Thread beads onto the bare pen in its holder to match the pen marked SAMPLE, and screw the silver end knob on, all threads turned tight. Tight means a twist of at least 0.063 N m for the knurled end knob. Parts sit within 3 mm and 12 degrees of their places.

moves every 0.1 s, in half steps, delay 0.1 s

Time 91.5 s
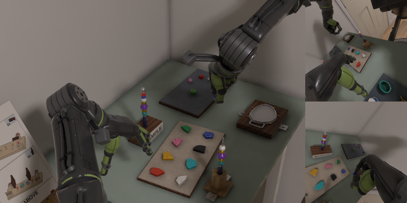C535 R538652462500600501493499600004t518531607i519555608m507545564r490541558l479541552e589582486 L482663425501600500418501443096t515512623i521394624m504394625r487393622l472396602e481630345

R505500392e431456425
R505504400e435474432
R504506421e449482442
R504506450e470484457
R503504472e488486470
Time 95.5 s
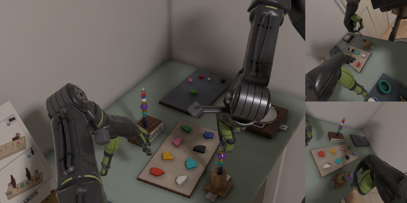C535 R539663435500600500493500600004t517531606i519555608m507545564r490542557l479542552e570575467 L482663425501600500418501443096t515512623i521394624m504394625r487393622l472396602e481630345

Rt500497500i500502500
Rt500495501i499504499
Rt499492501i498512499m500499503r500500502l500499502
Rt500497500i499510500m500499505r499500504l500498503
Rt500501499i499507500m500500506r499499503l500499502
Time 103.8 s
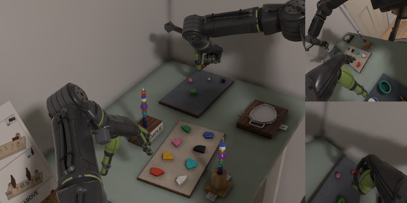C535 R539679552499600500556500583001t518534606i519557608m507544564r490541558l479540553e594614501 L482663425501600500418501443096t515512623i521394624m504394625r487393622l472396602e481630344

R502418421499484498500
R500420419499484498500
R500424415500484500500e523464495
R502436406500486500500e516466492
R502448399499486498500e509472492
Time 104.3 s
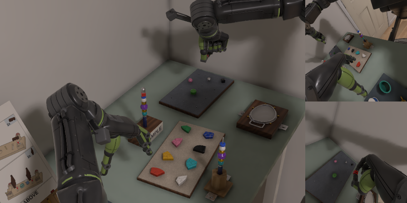C535 R539659530499600501543500590002t518534606i519557608m507545565r490541558l478541552e605604501 L482663425501600500418501443096t515512623i521394624m504394625r487393622l472396602e481630345

R501464395499484498500e500478493
R499476391499484498500e493480493
R500488388499484498500e485480491
R501494386497484499500e476466482
R501498386497486499500e470464479
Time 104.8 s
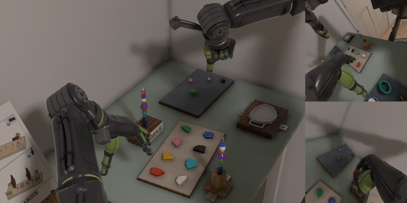C535 R539652502500600501530499595002t518534606i519557608m507545565r490541558l478541552e606597499 L482663425501600500418501443096t515512623i521394624m504394625r487393622l472396602e481630345

R501498386499486498500e461458473
R501498386499484498500e455454467
R501498386497484499500e452454462
R501500386497484499500e447448451
R499498387499486498500e443452444
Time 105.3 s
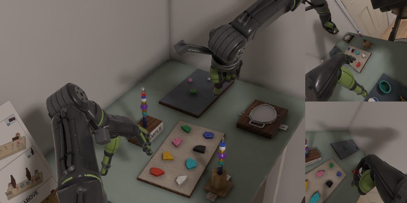C535 R539652469500600501514499599002t518534606i519557608m507545565r490541558l478541552e593582488 L482663425501600500418501443096t515512623i521394624m504394625r487393622l472396602e481630345

R501498386499486498500e437464443
R502502387497484499500e441460433
R500504396497484499500e448456426
R499504406498484501500e454470432
R502504432498486501500e465488456
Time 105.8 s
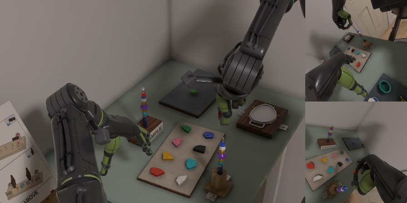C535 R538653441500600501500499600002t518534606i519557608m507545565r490541558l478541552e578572470 L482663425501600500418501443096t515512623i521394624m504394625r487393622l472396602e481631345

R503504460497488499500e480496480
R500502481497492499500
R500500493497494499500
R501498497
hold
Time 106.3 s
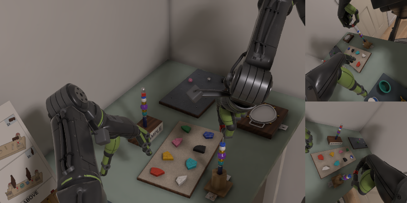C535 R538653435500600500493500600002t518534606i519557608m507545565r490541558l478541552e575571467 L482663425501600500418501443096t515512623i521394624m504394625r487393622l472396602e481630345

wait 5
R503500501
hold
R503500501
hold
hold
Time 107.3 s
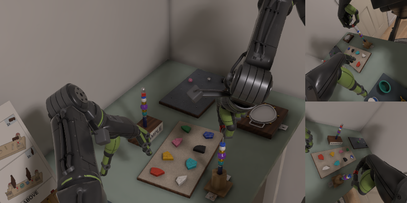C535 R538654435500600499493501600002t518534606i519557608m507545565r490541558l478541552e575571468 L482663425501600500418501443096t515512623i521394624m504394625r487393622l472396602e481630345

R503504498
R505510497
R505514497
R503514498
R502512499
R502510499
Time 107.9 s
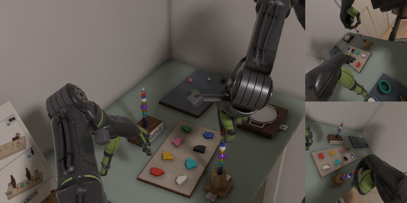C535 R539657435500600499493501600002t518534606i519557608m507545565r490541558l478541552e573572467 L482663425501600500418501443096t515512623i521394624m504394625r487393622l472396602e481630345

R502506499
R502504499
hold
hold
hold
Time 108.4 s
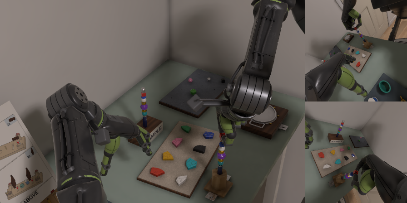C535 R539659435500600500493500600002t518534606i519557608m507545565r490541558l478541552e572573467 L482663425501600500418501443096t515512623i521394624m504394625r487393622l472396602e481630345

R504506500
R503510498
R502512499
R502510499
R502506499
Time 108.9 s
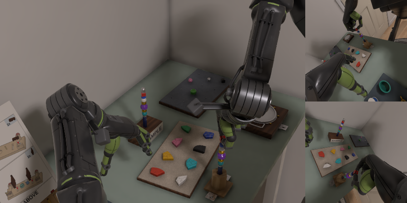C535 R539662435500600499493501600002t518534606i519557608m507545565r490541558l478541552e570574467 L482663425501600500418501443096t515512623i521394624m504394625r487393622l472396602e481630345

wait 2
R503498501
Ri500497499r500501500
Rt500501500i500499500
Rt500499500i500501500r500499500
Rt500496501i500503499r500499500
Rt500494501i500505499
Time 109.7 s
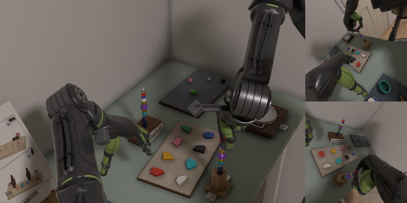C535 R539662435500600499493501600003t518534606i518558608m507545565r490542558l478541552e570574467 L482663425501600500418501443096t515512623i521394624m504394625r487393622l472396602e481630345

Rt500492501i499509500m500499504r500500503l500498502
Rt500496500i499507501m500499507r500500504l501498503
Ri499504500m499499507l501499506
R502496499m499500505r500500502l501500504
R502486499t500501499m500500503r500500502l500500503
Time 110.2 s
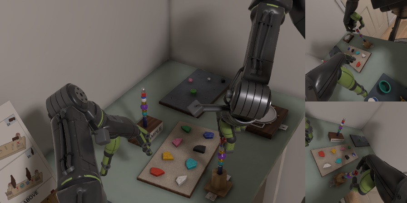C535 R539662435500600499493501600014t518526607i518567608m507544571r490541561l479539555e570574467 L482663425501600500418501443096t515512623i521394624m504394625r487393622l472396602e481630345

R503474501m500500502r500500502l500500502
R503462508r500500502
R500458519r500500502
R494468546501498502500r500500502
R491482575501496502500
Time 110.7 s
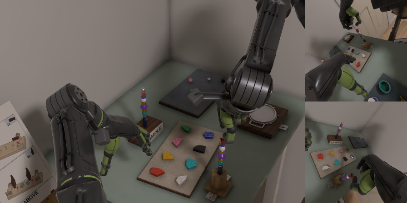C535 R539655437500600499493501600013t518527606i517567607m506543574r490541564l479539559e576572469 L482663425501600500418501443096t515512623i521394624m504394625r487393622l472396602e481630345

R492494595500496500500r500499501
R492498602e563528562
R493500604500498500500e565528553
R492498602501496502500
R493498604
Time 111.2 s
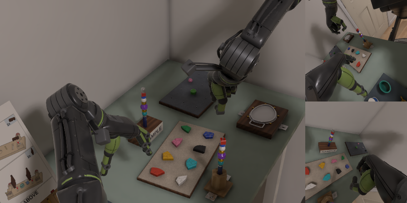C535 R536653462500600499490501600013t518527606i517567607m506543574r490540566l479539559e592578485 L482663425501600500418501443096t515512623i521394624m504394625r487393622l472396602e481631345

R496498605503496501500
R497498604
R497498604501496502500e550548534
R499498603e548548531
R502498603501498502500e542550525
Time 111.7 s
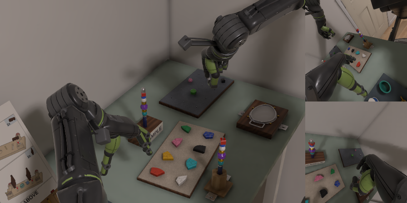C535 R535653491500600499487501599013t518527606i517567607m506544574r490540566l479539559e609589496 L482663425501600500418501443096t515512623i521394624m504394625r487393622l472396602e481630345

R505500604503498501500e537550521
R506506603503496501500e532546517
R509518599e527546516
R511530595501498502500e523544514
R512544590501498502500
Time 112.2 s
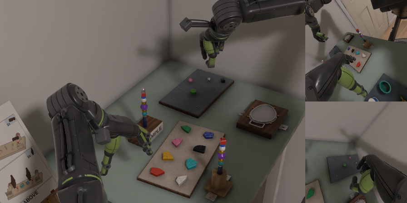C535 R537655519501600499484501599013t518527606i517567607m506544574r490540566l479539559e619602501 L482663425501600500418501443096t515512623i521394624m504394625r487393622l472396602e481630345

R513556584501496502500
R512564578
R513568572501498502500
R516570570504498502500
R517572567504496502500
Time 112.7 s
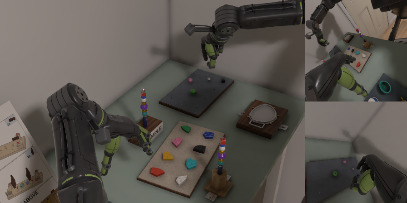C535 R542673544501600499481501598013t518527606i517567607m506544574r490540566l479539559e622613503 L482663425501600500418501443096t515512623i521394624m504394625r487393622l472396602e481630345

R516570559501496502500
R512564545
R505546526501498502500
R501528509
R500512500501498502500
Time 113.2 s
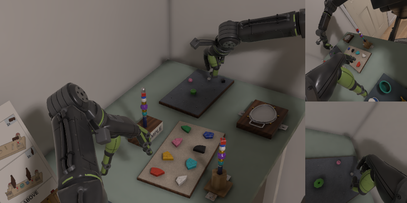C535 R546689557501600499479501598013t518527606i517567607m506544574r490540566l479539559e620618504 L482663425501600500418501443096t515512623i521394624m504394625r487393622l472396602e481630344

R502504499
hold
hold
hold
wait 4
R500494496
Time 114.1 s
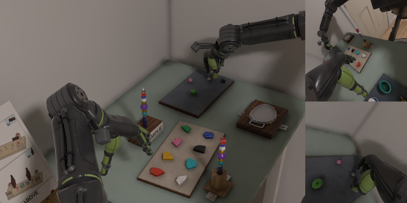C535 R546691558500600500478500597013t518527606i517567607m506544574r490540566l479539559e620619504 L482663425501600500418501443096t515512623i521394624m504394625r487393622l472396602e481630345

R498494494
hold
hold
hold
R500504500
R500512500
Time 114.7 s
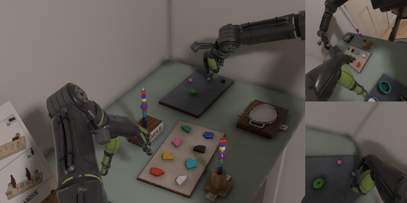C535 R545691557500600500478500597013t518527606i517567607m506544574r490540566l479539559e620619504 L482663425501600500418501443096t515512623i521394624m504394625r487393622l472396602e481630345

R501518497
R501518497
R501514497
R501508497
hold
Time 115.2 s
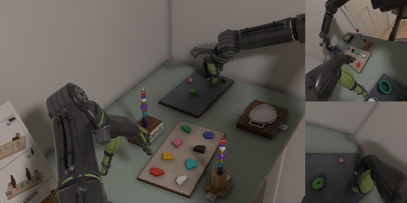C535 R545697557500600500478500597013t518527606i517567607m506544574r490540566l479539559e618621505 L482663425501600500418501443096t515512623i521394624m504394625r487393622l472396602e481630345

R501498497
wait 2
Rt500505500i501496500
hold
Ri501496500
Ri500496500
Ri500496500
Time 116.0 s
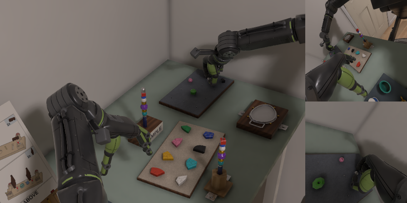C535 R545697557500600500478500597007t518532606i518563607m506544574r490540566l479539559e618621505 L482663425501600500418501443096t515512623i521394624m504394625r487393622l472396602e481630345

Rt500497500i500496500
Ri500496500
Ri500496500
Rt500498500i501496500
Ri501496500
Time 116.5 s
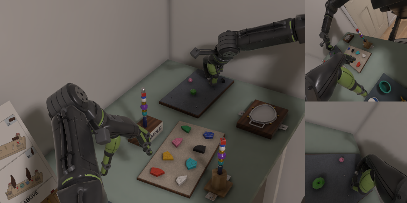C535 R545697557500600500478500597006t518529606i518557607m506543574r490540566l479539559e618621505 L482663425501600500418501443096t515512623i521394624m504394625r487393622l472396602e481630345

Ri501496500
Ri500496500
Rt500501500i499500500
Rt500504499i500498498m500500498r500501498l500500499
Rt500505499m500500497r500500497l501500497
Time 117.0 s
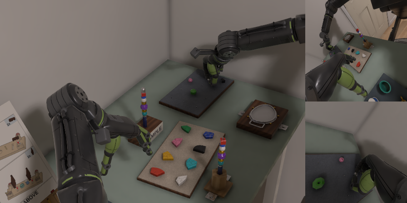C535 R545697557500600500478500597005t518528606i519553608m506544574r490540566l479539559e618621505 L482663425501600500418501443096t515512623i521394624m504394625r487393622l472396602e481630345

Ri501497499
Rt500503499i501496499m500500497r500500497
Rm500500497r500500497l500500498
Rm500500497l500500498
R501490497m500500497r500500497l500500498 L498498497
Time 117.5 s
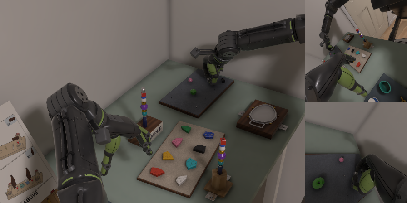C535 R545697557500600500478500597002t518532606i519554608m506544569r490540561l479540556e618621505 L482663425501600500418501443096t515512623i521394624m504394625r487393622l472396602e481630345

R501480497m500500497l500501498 L495498496
R497466488 L491498494
R495458470500498500500m500501498r500501499l500501498 L487498491
R492450446500496500500 L484498489
R485446424500494500500 L482498490
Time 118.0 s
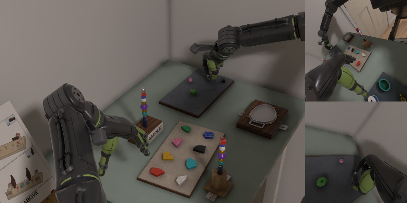C535 R544690553500600500477500597002t518532606i519554608m506544565r490540559l478541553e622619504 L479663424501600500418501443096t515512623i521394624m504394625r487393622l472396602e481630344

R481444410502492499500t500501499m500500499r500501499e510476496 L483498492
R482446405500492500500 L483498492
R481446403499492498500 L486498493
R481446403499492498500 L490496495
R478446402499490498500 L493498497
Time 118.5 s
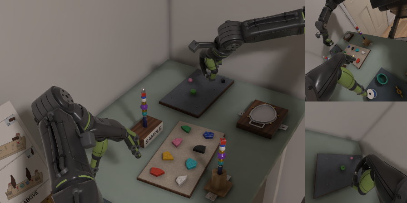C535 R539675529500600500470499595002t518532606i519554608m506545564r490542558l478541552e623613503 L475663423501600500418501443096t515512623i521394624m504394625r487393622l472396602e481630345

R478448402499488498500
R479446404499486498500e473468496
R479444404500486500500e472462494
R479444404500484500500e467464493
R478444407499482498500e466464491
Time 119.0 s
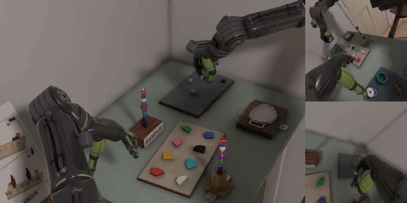C535 R533662507500600501460499592002t518532606i519554608m506544564r490542558l478541552e618607502 L474663423501600500418501443096t515512623i521394624m504394625r487393622l472396602e481630345

R477444405499478498500e464460488 L501498497
R476448404500476500500
R476458406498474501500
R476470411497474499500
R480484427499478498500
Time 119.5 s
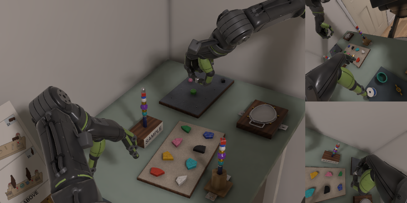C535 R526649481500600500443499582002t518532606i519554608m506544564r490542558l478541552e608598499 L474663422501600500418501443096t515512623i521394624m504394625r487393622l472396602e481630345

R486496452500486500500
R494500475498492501500
R501500490
hold
R502498499
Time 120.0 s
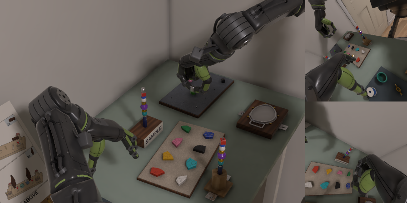C535 R523648470500600500433500574002t518532606i519554608m506545564r490542558l478541552e602595497 L474663422501600500418501443096t515512623i521394624m504394625r487393622l472396602e481630345

hold
L501498497
hold
R502500499 L500498496
hold
hold
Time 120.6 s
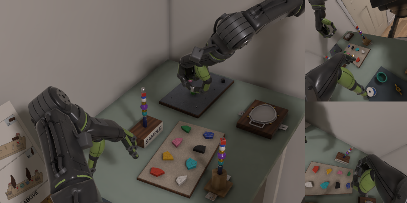C535 R523648470500600499433500574002t518532606i519554608m506545564r490542558l478541552e602595498 L474663422501600500418501443096t515512623i521394624m504394625r487393622l472396602e481630345

hold
B496502495
B485506483
B471511467
B461515457
B460516456
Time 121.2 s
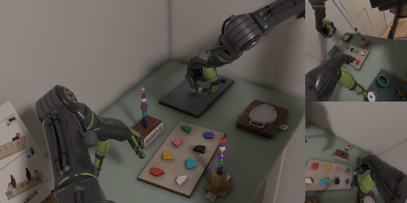C535 R534648469500600499438501579002t518532606i519554608m506545564r490542558l478541552e620595487 L482664424501600499414501449096t515512623i521394624m504394625r487393622l472396602e485630345

B469512466
B485506483
L488508510
hold
hold
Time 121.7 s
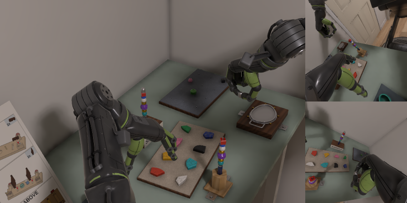C535 R550648463500600500445500583002t518532606i519554608m506544564r490542558l478541552e632595479 L494663423501600500410501456096t515512623i521394624m504394625r487393622l472396602e490630346

hold
hold
hold
hold
R497500502
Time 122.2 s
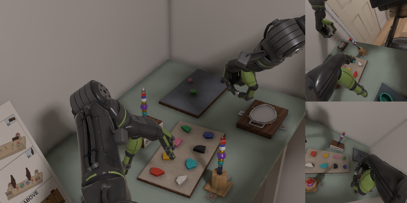C535 R550648463500600500445500583002t518532606i519554608m506544564r490542558l478541552e632595479 L494663423501600500410501456096t515512623i521394624m504394625r487393622l472396602e489630346

hold
R502498496
R500498488500498500500
R496498479500494500500
R486498459500492500500
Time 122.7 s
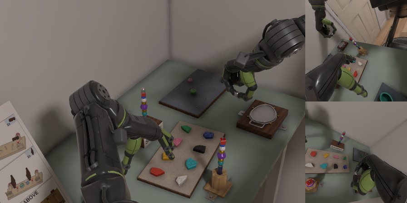C535 R549648463500600499444501583002t518532606i519554608m506544564r490542558l478541552e632595479 L494663423501600500410501456096t515512623i521394624m504394625r487393622l472396602e490630346

R477500441500490500500
R470502424500490500500
R468504413500492500500e426474474
R471510417500492500500
R474516429500492500500
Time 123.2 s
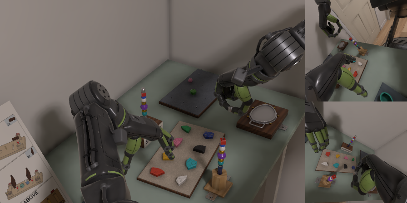C535 R543649446500600499438501578002t518532606i519554608m506544564r490542558l478541552e618591475 L494663423501600500410501456096t515512623i521394624m504394625r487393622l472396602e490630346

R484518453500492500500
R492516477498492501500
R499512491
R501506497500498500500
R502500499500498500500
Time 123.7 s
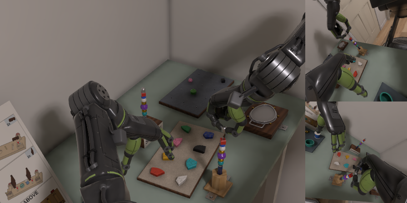C535 R538654435500600499433501574002t518532606i519554608m506544564r490542558l478541552e608591472 L494663423501600500410501456096t515512623i521394624m504394625r487393622l472396602e490630346

R502498499
hold
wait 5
R504498500
hold
R502498499
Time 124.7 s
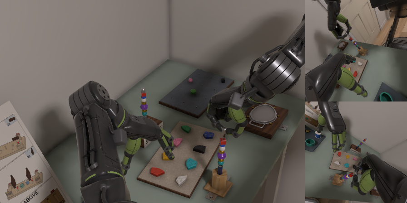C535 R538654435500600499432501573002t518532606i519554608m506544564r490542558l478541552e608591472 L494663423501600500410501456096t515512623i521394624m504394625r487393622l472396602e490630346

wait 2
R503504501
R501510502i501495497r499501500
R501514502
R501516502
R503512501
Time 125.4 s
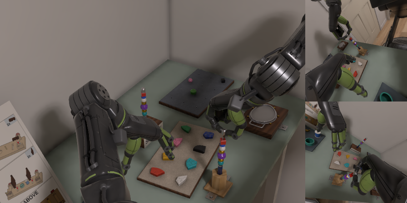C535 R538656436500600499432501573002t518532606i520554608m506544564r490542558l478541552e608592472 L494663423501600500410501456096t515512623i521394624m504394625r487393622l472396602e490630346

R502506499
R502504499
R502504499
R502504499
R502504499
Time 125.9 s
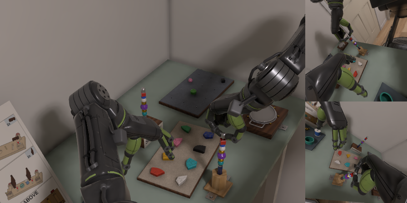C535 R538659436500600499432501573002t518532606i520554608m506544564r489542558l478541552e608594473 L494663423501600500410501456096t515512623i521394624m504394625r487393622l472396602e490630346

R502504499
hold
hold
R502498499
R502492499
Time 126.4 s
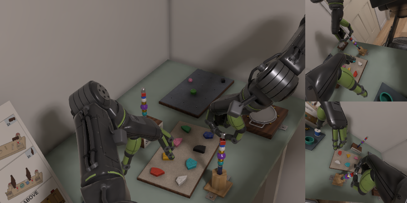C535 R538659436500600499432501573002t518532606i520553607m506544564r489542558l478541552e607594473 L494663423501600500410501456096t515512623i521394624m504394625r487393622l472396602e490630346

R502490499e502490496
R502488499
hold
hold
hold
